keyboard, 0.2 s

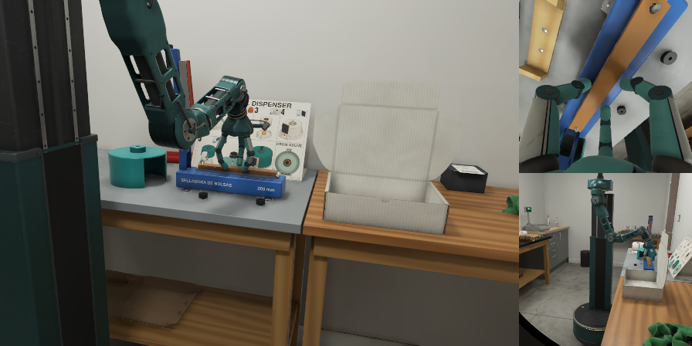R -59 284 1154, 0 100 -1, -22 -1 -98, 51, tips 0 -34 153, 29 17 153, -29 17 153. Base. Camera 373, 1 26 97, 100 -4 0

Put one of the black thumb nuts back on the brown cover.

> d4 r19 s10 q4 x5 middle 1 0 0
